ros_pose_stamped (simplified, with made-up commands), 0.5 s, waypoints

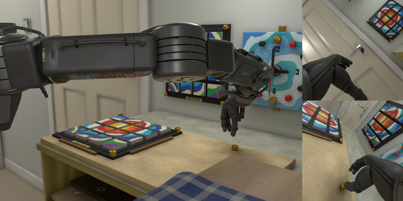R 597 -376 73, 0 0 -100, 63 77 1, 29, tips 13 19 104, 20 60 106, 5 60 105, -8 33 56, -18 33 50. L 500 379 130, 71 0 -71, -71 0 -71, 81, tips 13 10 103, 18 -89 104, 3 -90 105, -11 -90 102, -24 -88 86. Base. Camera -187 -801 344, 72 66 -21, 68 -74 -1
right_pose: {position: {x: 0.5973, y: -0.3765, z: 0.0727}, orientation: {x: 0.336, y: 0.942, z: 0.003, w: 0.001}}
right_gripper: {position: 0.0286}
right_thumb: {thumb_x: 0.0127, thumb_y: 0.0187, thumb_z: 0.1044}
right_index: {index_x: 0.0198, index_y: 0.0599, index_z: 0.1056}
right_middle: {middle_x: 0.0055, middle_y: 0.0600, middle_z: 0.1051}
right_ring: {ring_x: -0.0082, ring_y: 0.0335, ring_z: 0.0555}
right_little: {little_x: -0.0179, little_y: 0.0331, little_z: 0.0499}
left_pose: {position: {x: 0.4997, y: 0.3787, z: 0.1297}, orientation: {x: -0.654, y: 0.653, z: -0.269, w: 0.271}}
left_gripper: {position: 0.0806}
left_thumb: {thumb_x: 0.0127, thumb_y: 0.0103, thumb_z: 0.1033}
left_index: {index_x: 0.0177, index_y: -0.0890, index_z: 0.1042}
left_middle: {middle_x: 0.0033, middle_y: -0.0895, middle_z: 0.1052}
left_ring: {ring_x: -0.0105, ring_y: -0.0901, ring_z: 0.1021}
left_little: {little_x: -0.0236, little_y: -0.0879, little_z: 0.0857}
base: {forward: 0.0000, left: 0.0000, turn_left: 0.000}

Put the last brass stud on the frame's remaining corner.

right_pose: {position: {x: 0.5979, y: -0.3949, z: 0.0547}, orientation: {x: 0.343, y: 0.939, z: -0.002, w: 0.001}}
right_gripper: {position: 0.0289}
right_thumb: {thumb_x: 0.0129, thumb_y: 0.0184, thumb_z: 0.1044}
right_index: {index_x: 0.0198, index_y: 0.0600, index_z: 0.1056}
right_middle: {middle_x: 0.0054, middle_y: 0.0608, middle_z: 0.1049}
right_ring: {ring_x: -0.0083, ring_y: 0.0334, ring_z: 0.0555}
right_little: {little_x: -0.0178, little_y: 0.0331, little_z: 0.0500}
left_pose: {position: {x: 0.5001, y: 0.3794, z: 0.1298}, orientation: {x: -0.654, y: 0.653, z: -0.269, w: 0.271}}
base: {forward: 0.0000, left: 0.0003, turn_left: 0.000}
